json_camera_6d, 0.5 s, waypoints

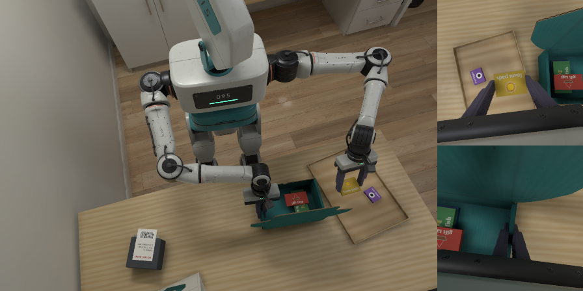R 172 277 1118, 12 70 71, -99 16 1, 9. L 496 151 1055, 16 70 69, -96 26 -4, 74. Base. Camera 1174, -7 -43 -90
{"right": {"position": [0.172, 0.277, 1.118], "rotation": [0.103, 0.698, -0.709, -0.988, 0.157, 0.011], "gripper": 0.009}, "left": {"position": [0.496, 0.151, 1.055], "rotation": [0.210, 0.663, -0.719, -0.964, 0.263, -0.039], "gripper": 0.074}, "base": [0.000, 0.000, 0.000]}

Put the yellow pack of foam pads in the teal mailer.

{"right": {"position": [0.171, 0.279, 1.120], "rotation": [0.099, 0.691, -0.716, -0.988, 0.156, 0.013], "gripper": 0.000}, "left": {"position": [0.330, 0.177, 1.065], "rotation": [0.110, 0.690, -0.716, -0.987, 0.163, 0.006], "gripper": 0.065}, "base": [0.000, 0.000, 0.000]}
